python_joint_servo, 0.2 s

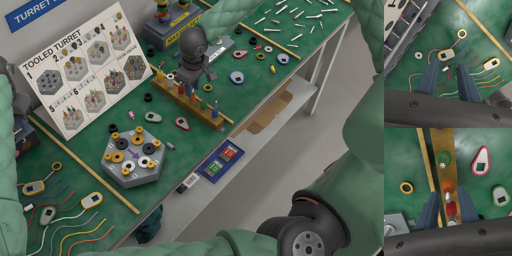R joints 125 22 -126 114 -66 59 63, 658 4 97, 0 -1 -100, -21 98 -1, 29. L joints 121 63 -114 93 104 -93 -28, 785 513 231, 0 0 -100, -82 -57 0, 29. Torso joints 450. Base. Camera -23 643 1198, 42 -40 -82, -67 -74 2
right.servo_j([2.177, 0.376, -2.207, 1.993, -1.160, 1.037, 1.106])
right.gripper.move(0.029)
left.servo_j([2.113, 1.094, -1.986, 1.618, 1.808, -1.625, -0.480])
left.gripper.move(0.029)
torso.move(0.450)
base.move(0.000, 0.000, 0.000)

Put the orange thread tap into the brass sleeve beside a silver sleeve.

right.servo_j([2.159, 0.370, -2.220, 1.996, -1.185, 1.017, 1.120])
